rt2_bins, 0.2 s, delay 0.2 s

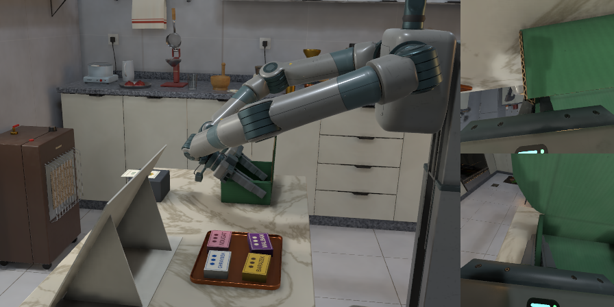R 498 -130 22, -80 -4 -60, -5 100 1, 9. L 480 108 45, -84 -4 -54, 5 -100 0, 9. Base. Camera 341 1572 595, 16 -95 -28, -99 -17 2

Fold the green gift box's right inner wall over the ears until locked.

0 128 128 128 128 128 128 242 128 128 120 128 128 128 245 128 128 128
